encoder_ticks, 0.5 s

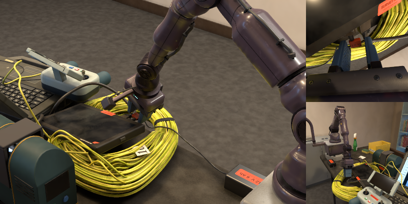R joints 6 52 -4 95 -28 12 -66, 500 -108 78, 36 -20 -91, 92 -6 38, 30. Camera -229 692 745, 56 -65 -51, -75 -66 2
2119,2638,2002,3129,1728,2181,1297,30

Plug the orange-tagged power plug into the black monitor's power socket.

2138,2566,2029,3179,1731,2214,1282,56
